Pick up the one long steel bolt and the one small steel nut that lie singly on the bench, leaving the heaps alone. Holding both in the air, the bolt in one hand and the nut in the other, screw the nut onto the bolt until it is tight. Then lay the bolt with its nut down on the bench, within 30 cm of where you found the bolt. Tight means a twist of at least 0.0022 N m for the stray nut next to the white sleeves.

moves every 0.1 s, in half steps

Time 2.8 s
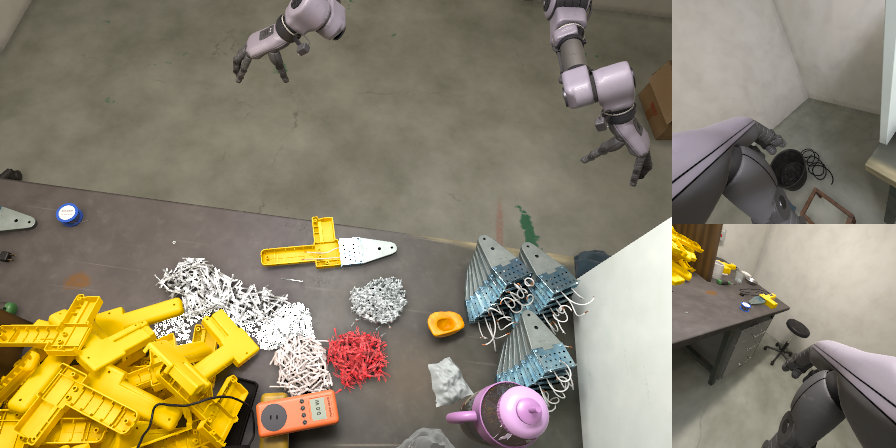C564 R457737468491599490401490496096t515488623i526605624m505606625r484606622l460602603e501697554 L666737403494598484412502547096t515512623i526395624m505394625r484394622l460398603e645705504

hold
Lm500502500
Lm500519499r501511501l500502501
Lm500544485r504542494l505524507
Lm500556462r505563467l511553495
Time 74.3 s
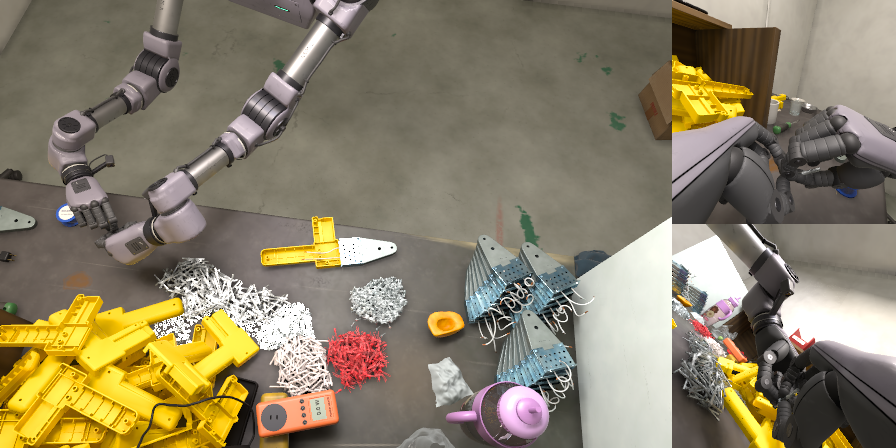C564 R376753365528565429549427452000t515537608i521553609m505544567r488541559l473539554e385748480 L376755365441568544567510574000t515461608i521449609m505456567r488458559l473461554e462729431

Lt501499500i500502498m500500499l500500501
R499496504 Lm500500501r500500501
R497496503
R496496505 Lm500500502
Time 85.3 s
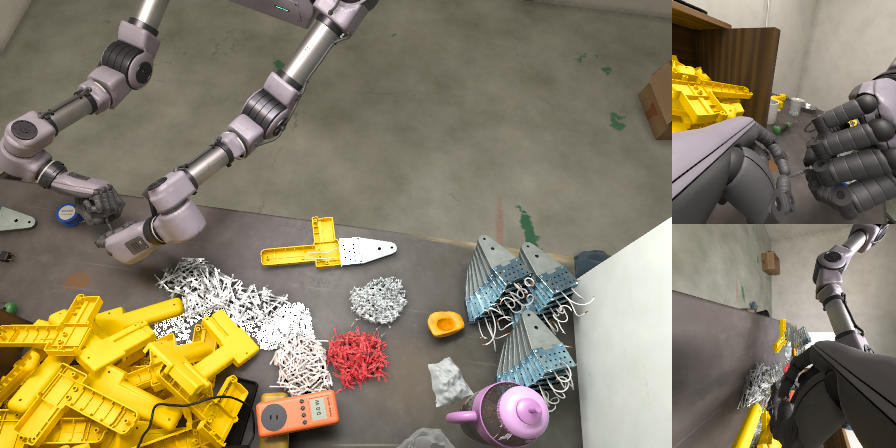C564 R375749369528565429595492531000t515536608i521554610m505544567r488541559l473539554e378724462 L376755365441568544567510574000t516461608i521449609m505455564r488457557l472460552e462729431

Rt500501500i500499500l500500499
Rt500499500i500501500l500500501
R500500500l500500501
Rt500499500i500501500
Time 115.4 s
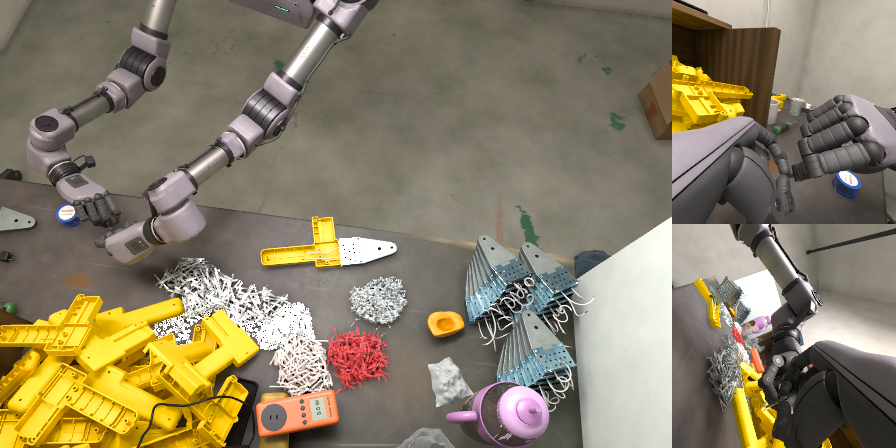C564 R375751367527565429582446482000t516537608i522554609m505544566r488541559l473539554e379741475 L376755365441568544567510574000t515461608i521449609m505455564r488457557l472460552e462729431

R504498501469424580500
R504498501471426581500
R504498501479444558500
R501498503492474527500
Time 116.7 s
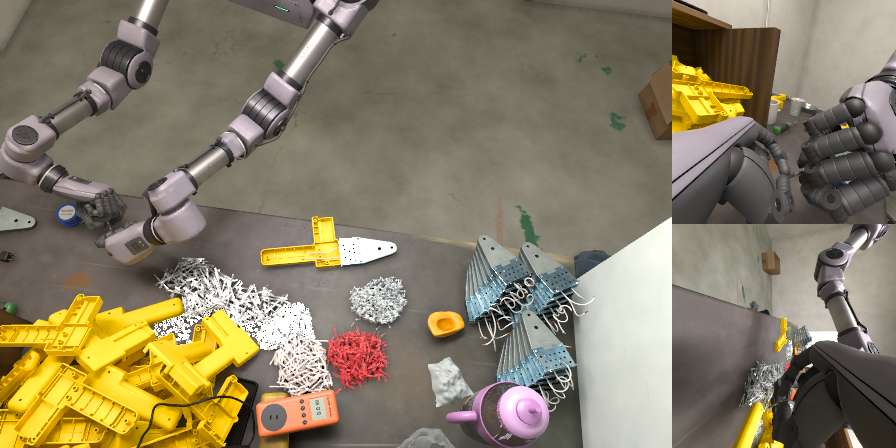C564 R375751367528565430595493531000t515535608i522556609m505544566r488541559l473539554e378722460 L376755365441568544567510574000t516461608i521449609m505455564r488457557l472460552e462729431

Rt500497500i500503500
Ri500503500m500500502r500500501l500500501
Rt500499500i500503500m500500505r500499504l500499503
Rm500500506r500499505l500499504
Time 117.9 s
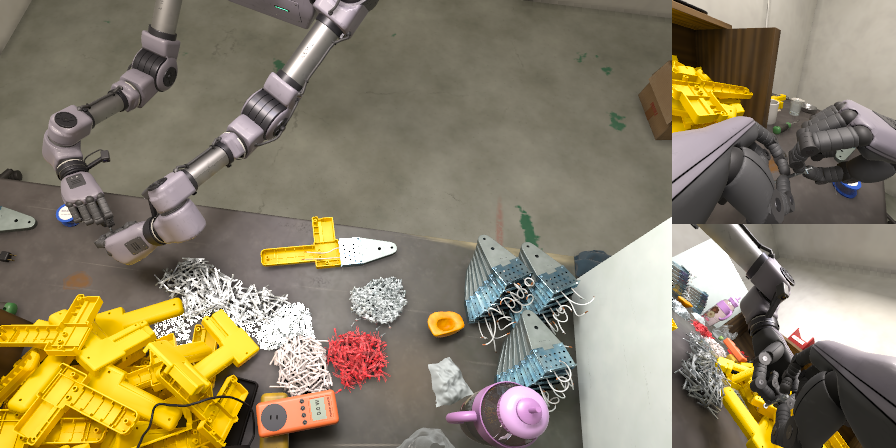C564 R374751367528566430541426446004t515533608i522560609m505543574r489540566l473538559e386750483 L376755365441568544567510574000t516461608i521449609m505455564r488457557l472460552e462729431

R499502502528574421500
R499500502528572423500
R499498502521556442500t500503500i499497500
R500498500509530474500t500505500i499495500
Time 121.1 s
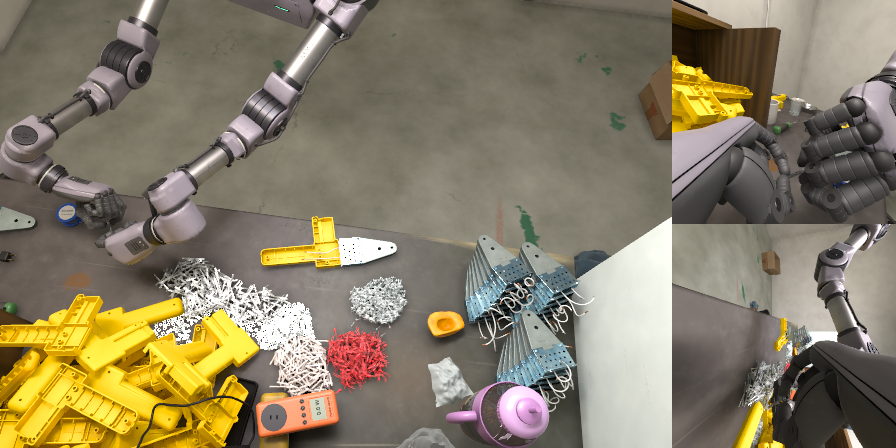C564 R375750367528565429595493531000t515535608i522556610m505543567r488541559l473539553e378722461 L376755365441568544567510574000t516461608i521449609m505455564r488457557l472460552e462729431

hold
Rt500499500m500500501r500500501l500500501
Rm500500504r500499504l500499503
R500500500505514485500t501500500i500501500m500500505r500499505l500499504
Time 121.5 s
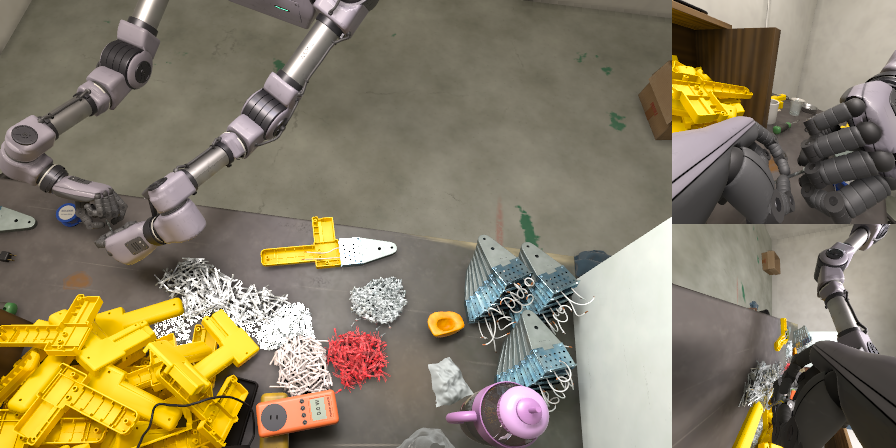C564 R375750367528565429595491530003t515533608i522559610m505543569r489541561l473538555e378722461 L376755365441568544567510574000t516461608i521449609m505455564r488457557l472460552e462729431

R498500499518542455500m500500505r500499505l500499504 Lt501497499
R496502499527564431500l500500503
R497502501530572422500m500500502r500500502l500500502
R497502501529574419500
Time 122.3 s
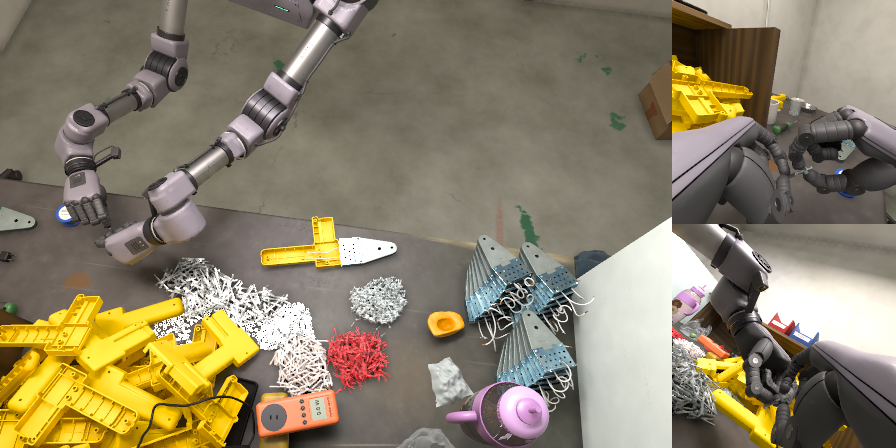C564 R374751368528566430516425436004t515533608i522560610m505543574r489540566l473538559e390752484 L376755365441568544567510574000t516461608i521449609m505455564r488457557l472460552e462729431

R500502500528572423500
R501500503523562436500t500503500i500497500
R501496503512534466500t500505500i500495500
hold
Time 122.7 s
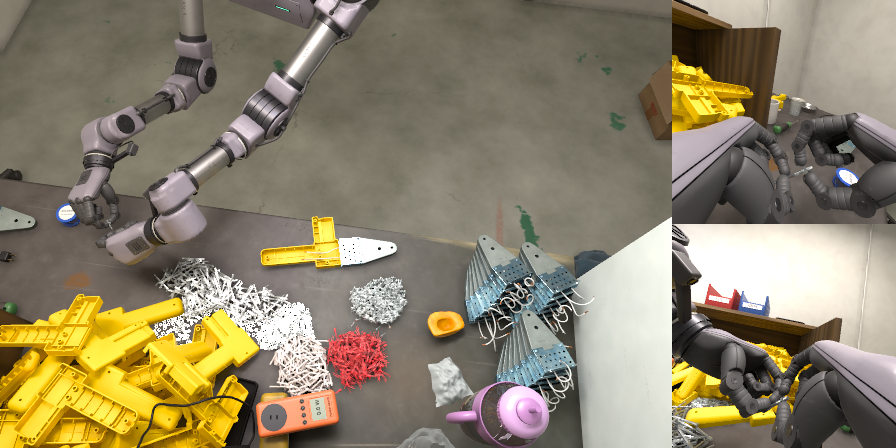C564 R374751368529565429466438429000t515536608i522557610m505543574r489540566l473538559e408756486 L376755365441568544567510574000t516461608i521449609m505455564r488457557l472460552e462729431

R496500499t500504500i500495500
R498500499500502500500t500498500i499495500
Rt500499499i500499499
Rt501503498i500498498m500500498r500500498l500500499
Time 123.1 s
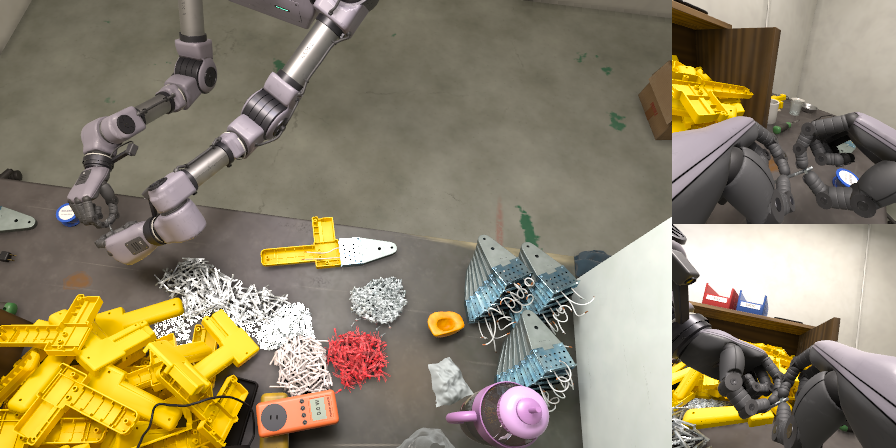C564 R374751368528565429465438430000t515535608i521554610m505543574r489540566l473538559e408756486 L376755365441568544567510574000t516461608i521449609m505455564r488457557l472460552e462729431

Rt501504498m500500497r500500497l500500497
R501500498495490513500t501504499m500500497
R501500498485462541500i500498499m500500497r500500497
R501500498477440564500m500500497l500501498
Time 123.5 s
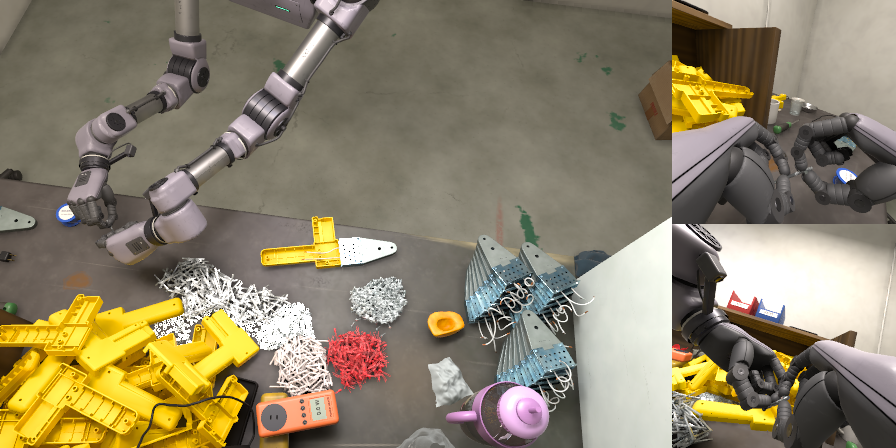C564 R374752367528566430492429430000t515537608i522554609m505543570r489540562l473538556e403756486 L376755365441568544567510574000t516461608i521449609m505455564r488457557l472460552e462729431

R497496497471430575500m500500497r500501498
R499494497469426576500r500501498l500501498
R503494499468426578500i500497499m500501498
R504494501468426578500r500501498
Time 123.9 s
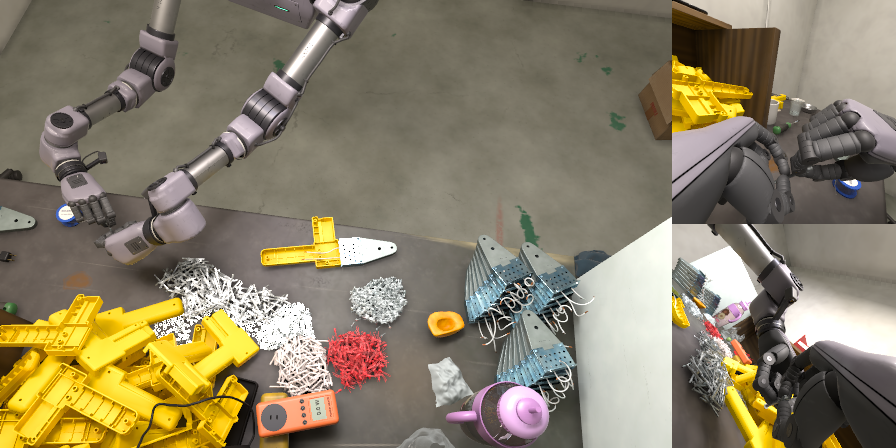C564 R374751367527565429565434464000t515537608i521554609m505544567r488541560l473539554e383746480 L376755365441568544567510574000t516461608i521449609m505455564r488457557l472460552e462729431

R504496501470426578500l500500499
R502498501471426577500
R504498501470426578500
R504496501475436570500
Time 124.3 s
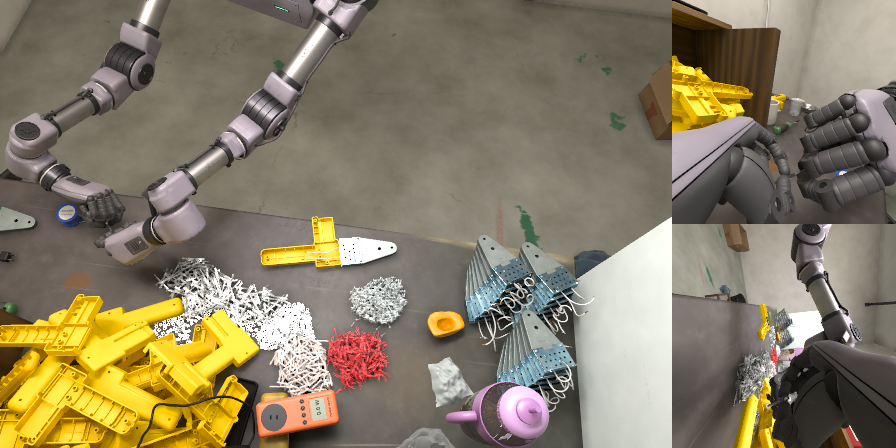C564 R375751367528564428596481520000t515537608i521554610m505544567r488542559l473539553e377728465 L376755365441568544567510574000t516461608i521449609m505455564r488457557l472460552e462729431

R503498503488462540500
R501500503498486512500
Ri500498499
R500498500502500501500t500503499r500500501
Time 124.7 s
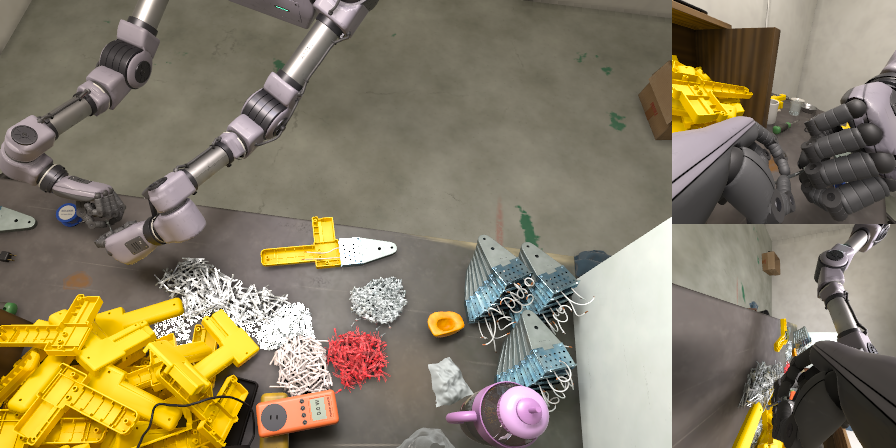C564 R375751368529565429595492531000t515537608i521554610m505544567r488542559l473539553e378722461 L376755365441568544567510574000t516461608i521449609m505455564r488457557l472460552e462729431

Rm500500501l500500501
Rt500502499i500499499
Rt501500500i500499500m500499500r500500499l500500501
Ri500501500m500500499r500500499l500500499
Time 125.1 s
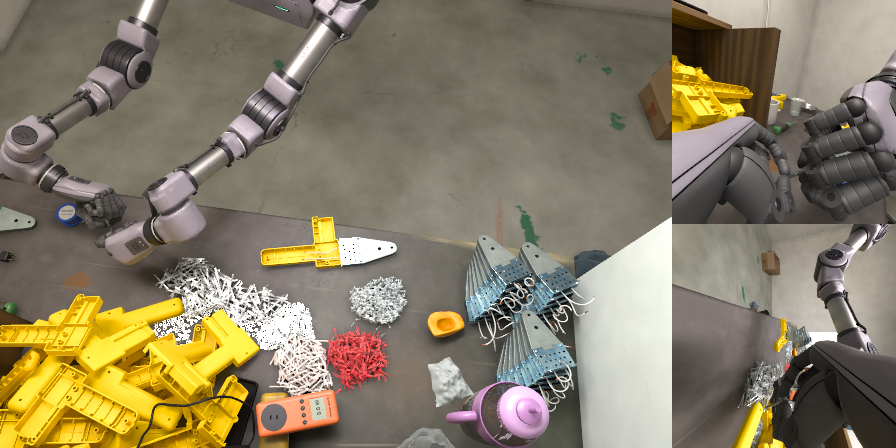C564 R375750368528565430595492531000t515536609i522555610m505544567r488542559l473539554e378722460 L376755365441568544567510574000t516461608i521449609m505455564r488457557l472460552e462729431

Rt500499500l500500499
Rt500499500i500501500
Rt500498500i500501500
Rt500496500i500504500
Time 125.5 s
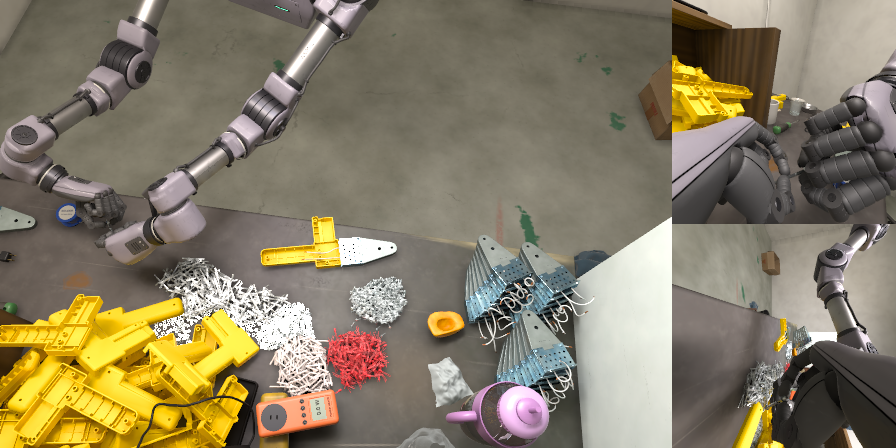C564 R375750367528565430595492531000t515535609i522556610m505544566r488542559l473539553e378722460 L376755365441568544567510574000t516461608i521449609m505455564r488457557l472460552e462729431

hold
Rt500498500i500504500m500500503r500499502l500499502
Rm500499505r500499505l500499504
R500500500503510491500t500501500m500500505r500499505l500499505
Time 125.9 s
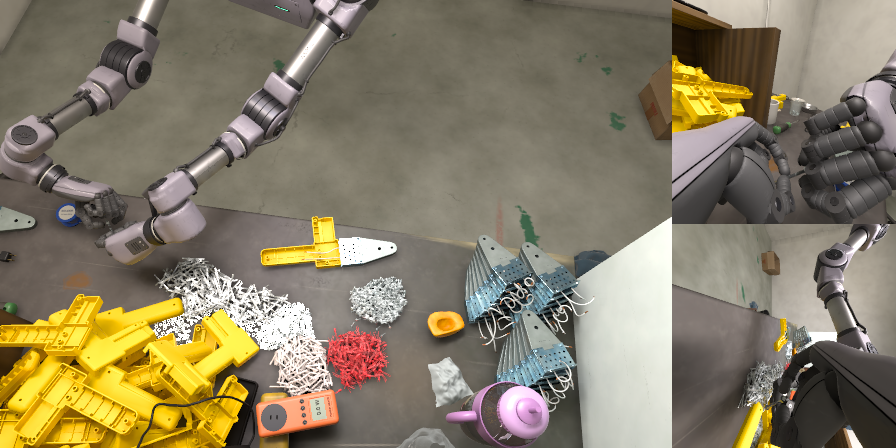C564 R375750367528565429595491530005t515532609i522560610m505544570r489541562l473538556e378722460 L376755365441568544567510574000t516461608i521449609m505455564r488457557l472460552e462729431

R498500499516536461500m500500505r500499505
R496502501525560435500m500500503l500500502
R495502502530572422500l500500501
R497502501531574420500l500500501
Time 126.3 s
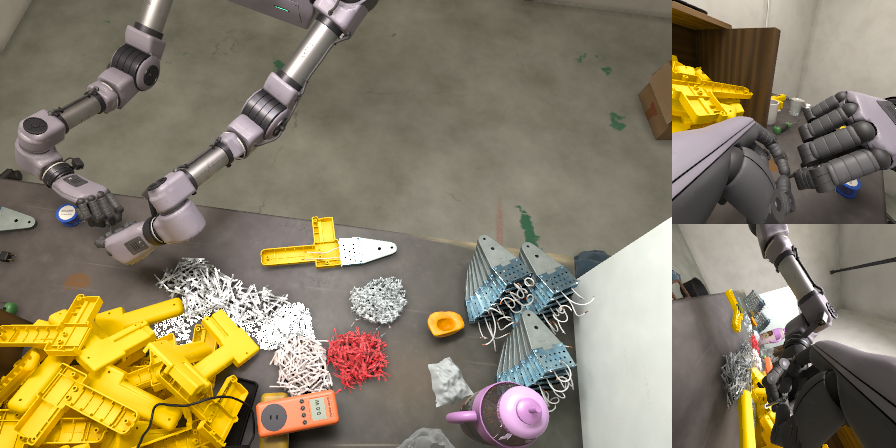C564 R374750367528566430587452490004t515533609i522561610m505544574r489540566l473538559e378735471 L376755365441568544567510574000t516461608i521449609m505455564r488457557l472460552e462729431

R500502500528572421500
R498502499528574421500
R497502501528574421500m500500501
R499502502528574421500
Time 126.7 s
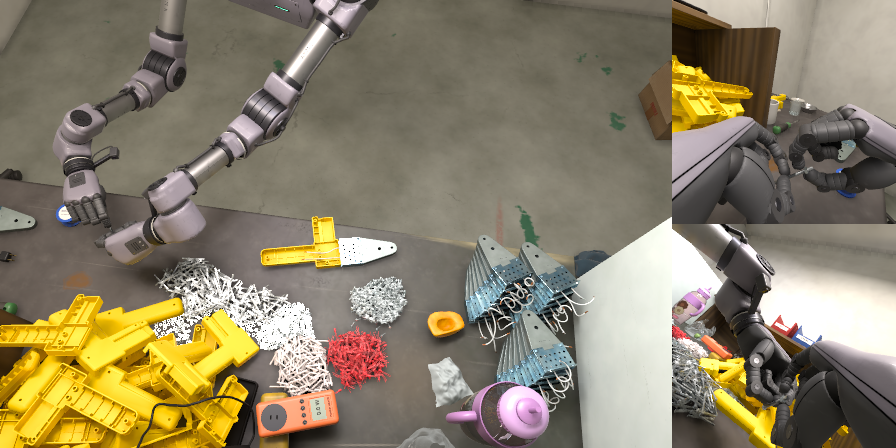C564 R374751368528566430520425437004t515533609i522561610m505544574r489540566l473538559e389752484 L376755365441568544567510574000t516461608i521449609m505455564r488457557l472460552e462729431

R499502502528572423500
R499500502525566430500t500502500i500497500
R500498500514540460500t500505500i499494500
R500498500504514489500
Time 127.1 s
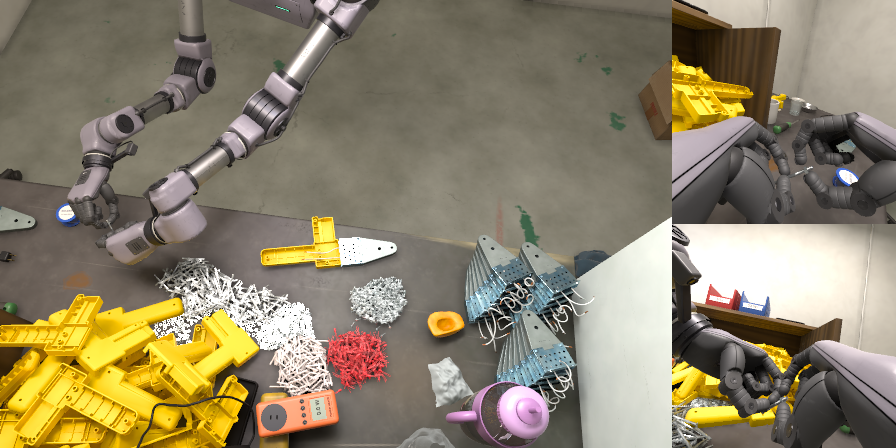C564 R374751368529565429466438429000t515535609i522557610m505544575r489540566l473538559e407756486 L376755365441568544567510574000t516461608i521449609m505455564r488457557l472460552e462729431

Rt500504500i499494500
R500500500t500498499i499494499
Rt501500499i500498498m500500499
R501500498497494508500t501503498i500498497m500500497r500500498l500500498
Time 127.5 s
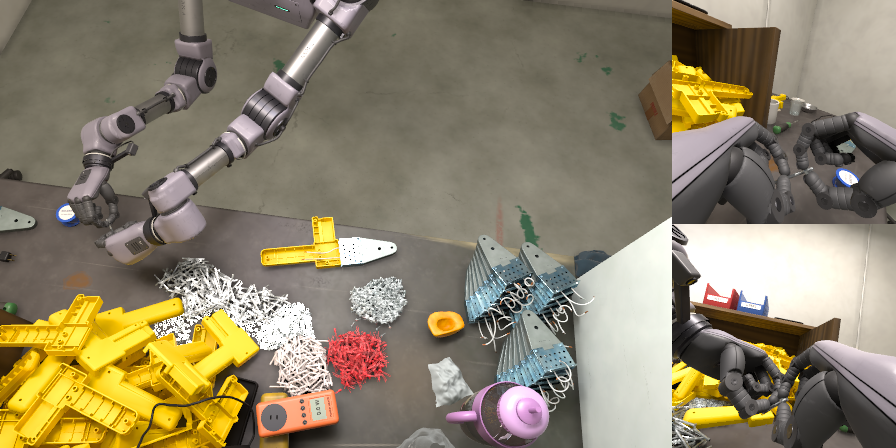C564 R374751368528565429467437430000t515535609i521553610m505544574r489540566l473538559e408756486 L376755365441568544567510574000t516461608i521449609m505455564r488457557l472460552e462729431

R501500498488468534500i500499498r500500497
R499500497478444562500t501505498i500497499m500500497l500500497 Lt500496498
R498496499471432575500m500500497r500500497
R500494500468426578500m500500497r500500497l500500498
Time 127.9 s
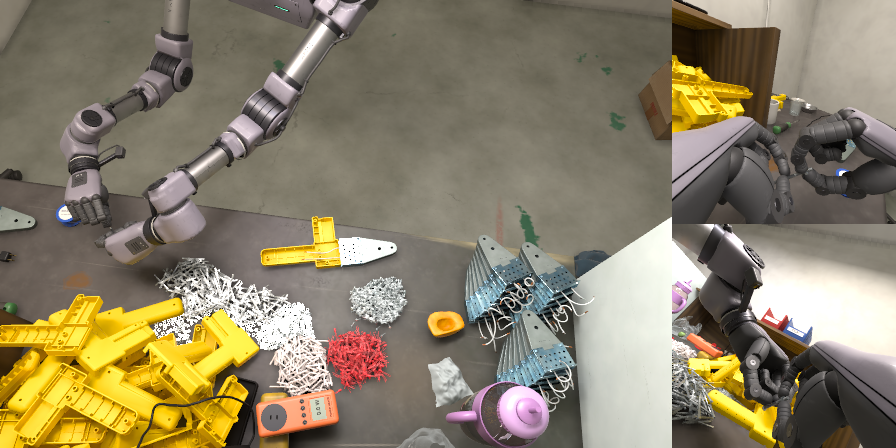C564 R374751368527566430518425436000t515536608i521554609m505544571r489540562l473538557e393754485 L376755365441568544567510574000t515461608i521449609m505455564r488457557l472460552e462729431

R503494499469426576500m500500497l500500498
R503496499469426576500m500500497r500501498
R502496501470424578500
R502496501469424580500l500501499
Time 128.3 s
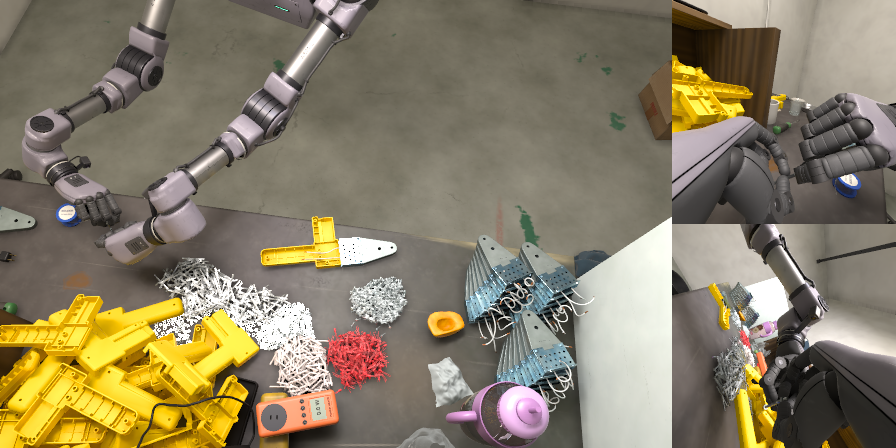C564 R375750367527565429586451488000t515536608i521554610m505544567r488541559l473538555e378739474 L376755365441568544567510574000t515461608i521449609m505455564r488457557l472460552e462729431

R504498501470426578500
R506498502471430575500
R504498501484456545500
R501498503496482518500
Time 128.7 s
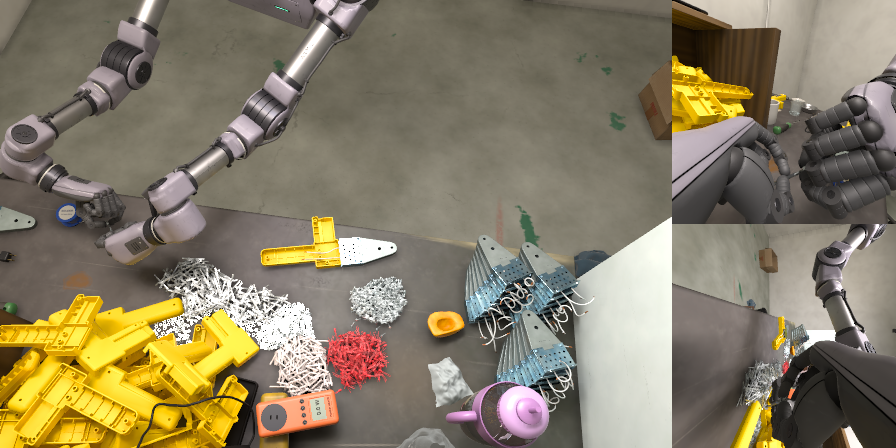C564 R375750367529564429595492530000t515537608i521554610m505544567r488541559l473539554e378723461 L376755365441568544567510574000t515461608i521449609m505455564r488457557l472460552e462729431

hold
hold
Rt500502499
R501500498t500501500i500499500
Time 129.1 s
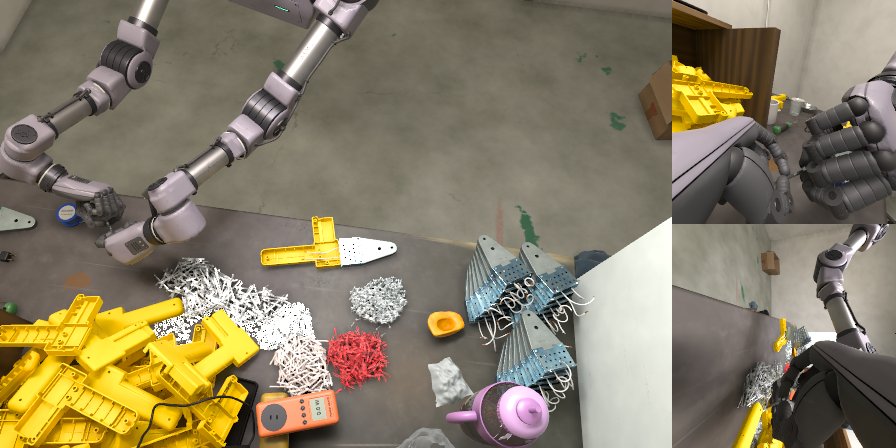C564 R375750368528565429595492531000t515537608i521554610m505544567r488541559l473539554e378722461 L376755365441568544567510574000t515461608i521449609m505455564r488457557l472460552e462729431

Rt500499500i500501500
hold
Rt500499500i500501500
Rt500499500i500501500
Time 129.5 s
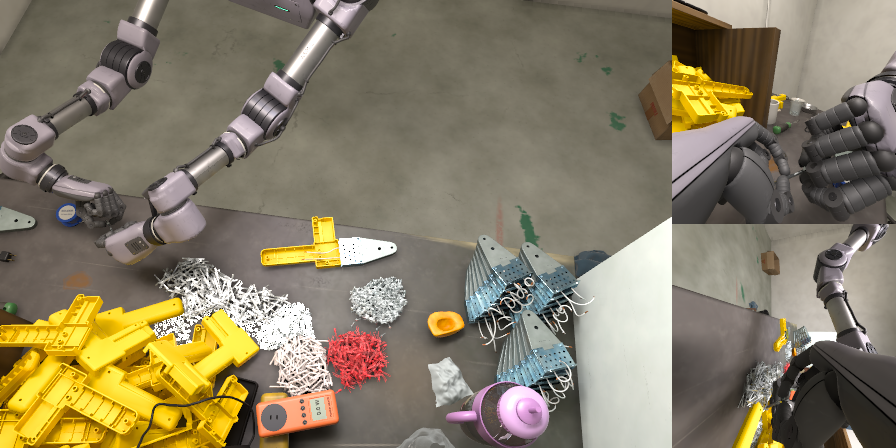C564 R375750368528565429595492531000t515535608i522555610m505544567r488541559l473539554e378722461 L376755365441568544567510574000t515461608i521449609m505455564r488457557l472460552e462729431

Rt500496500i500503500
Ri500504500
Ri500504500m500500502r500500501l500500501
Rt501500500m500500504r500499504l500499503
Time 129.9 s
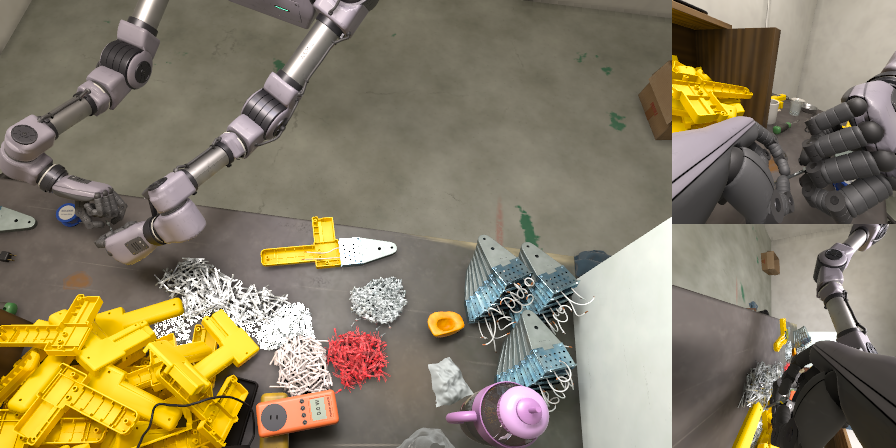C564 R375750368528565429595492531005t515532608i522559610m505544568r488541560l473539554e378722461 L376755365441568544567510574000t515461608i521449609m505455564r488457557l472460552e462729431

R500500500501506496500t500501500m500500506r500499505l500499504
R498500499513530469500i500501499m500500505r500499505l500499504
R496502499524558439500
R496502501529570423500m500500502
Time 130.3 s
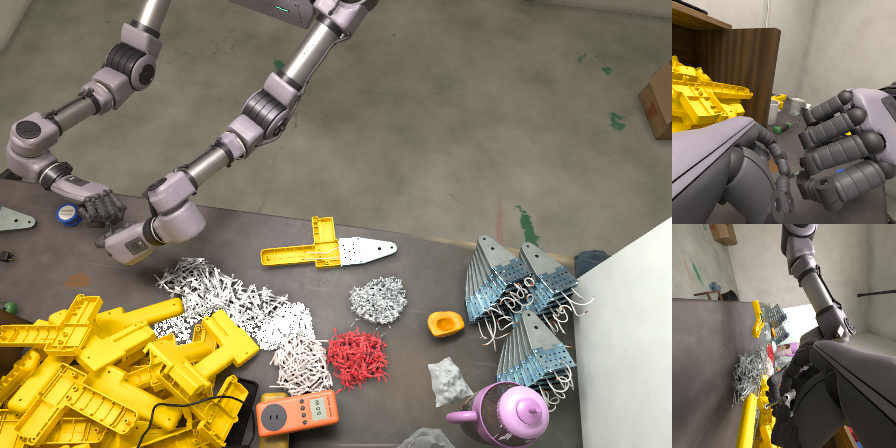C564 R374750367527566430593462500004t515533608i522560609m505544573r489540565l473537559e377730466 L376755365441568544567510574000t515461608i521449609m505455564r488457557l472460552e462729431

R497502501530572422500l500500501
R498502499529574419500
R498502499529574419500
R499504502529574419500
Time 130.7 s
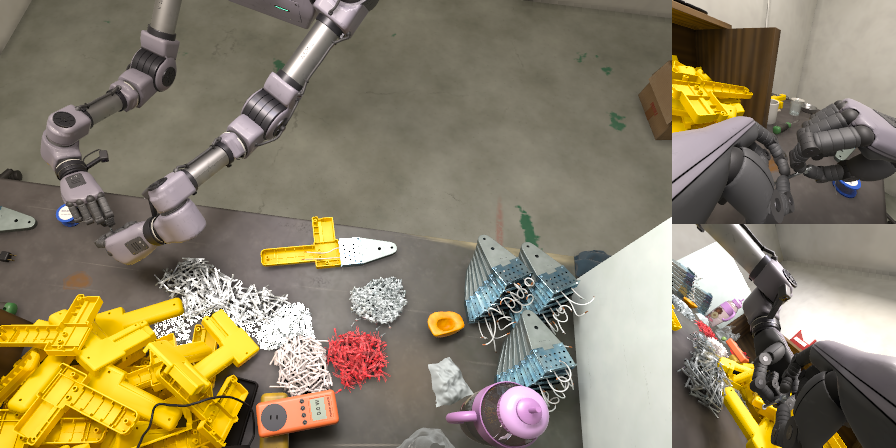C564 R374751367528566431542427447004t515533608i522560609m505544574r489540566l473537559e383747481 L376755365441568544567510574000t515461608i521449609m505455564r488457557l472460552e462729431

R499502502529576419500
R501502503528572423500
R500500500526570427500
R500498500516546455500
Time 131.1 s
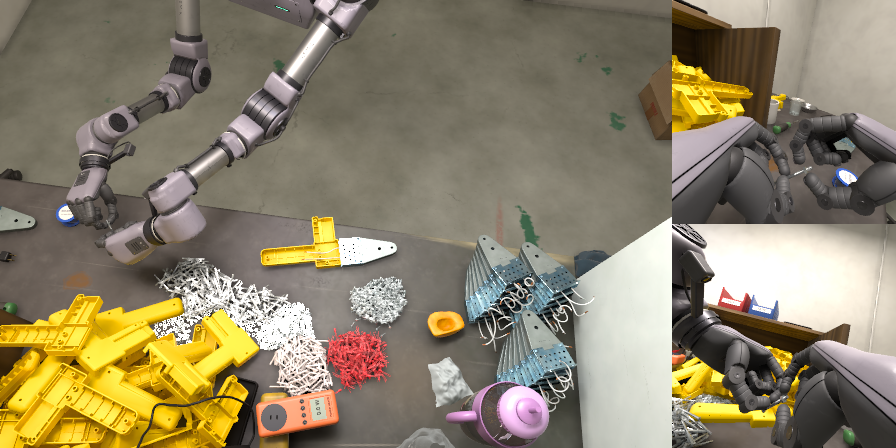C564 R374751368529565430470436429004t515533608i522560609m505544574r489540566l473537559e404756486 L376755365441568544567510574000t515461608i521449609m505455564r488457557l472460552e462729431

R500498500505518485500
hold
R498500499500502500500
Li500503498
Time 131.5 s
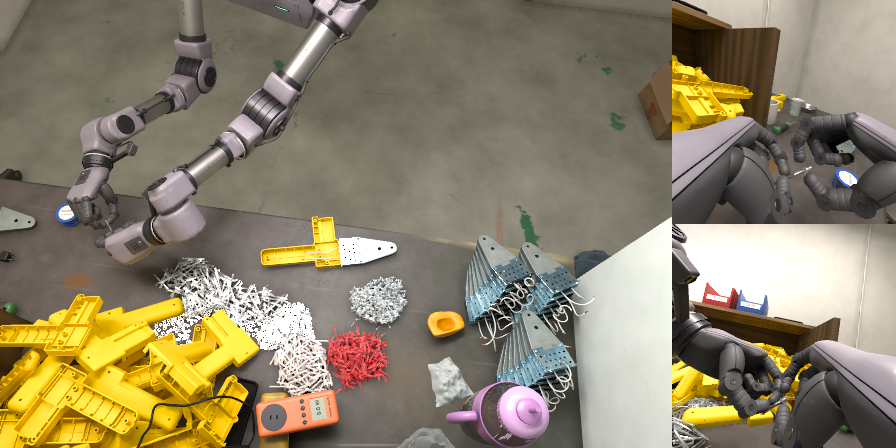C564 R374751368528565429466438430004t515533608i522560609m505544574r489540566l473537559e408756486 L376755365441568544567510574000t515461608i521449609m505455564r488457557l472460552e462729431

hold
hold
R500502500t500501500i500499500
Rt500505500i499496500
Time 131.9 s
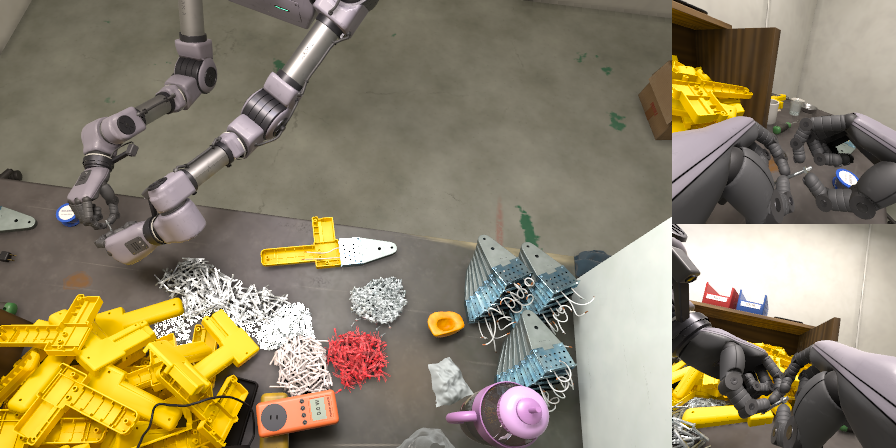C564 R374751368528565429466438430004t515533608i522560609m505544574r489540566l473537559e408756486 L376755365441568544567510574000t515461608i521449609m505455564r488457557l472460552e462729431

hold
Ri499495500
Rt500503500i499495500
Rt500499500
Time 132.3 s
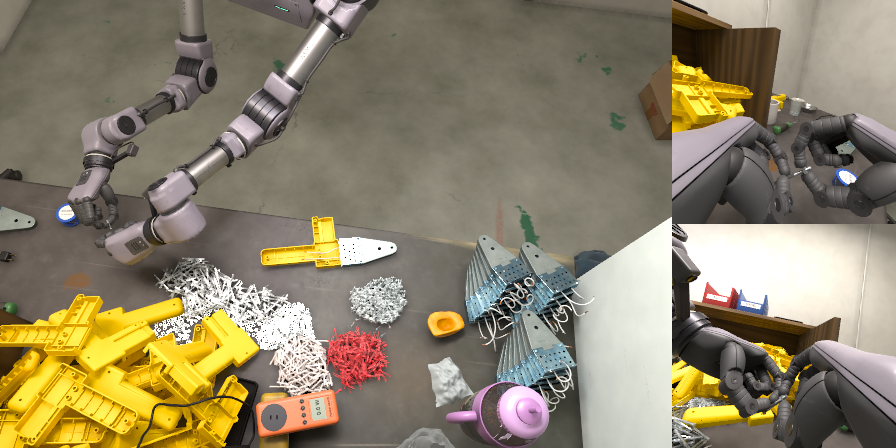C564 R374751368528565429466438430000t515537609i522555610m505544574r489540566l473537559e408756486 L376755365441568544567510574000t515461608i521449609m505455564r488457557l472460552e462729431

Rt501500499i500499499
Rt501502498i500499498m500500497r500501498l500500498
R500500500499496504500r500500497
R501500498490474528500t501504499i500497499m500500497l500500497
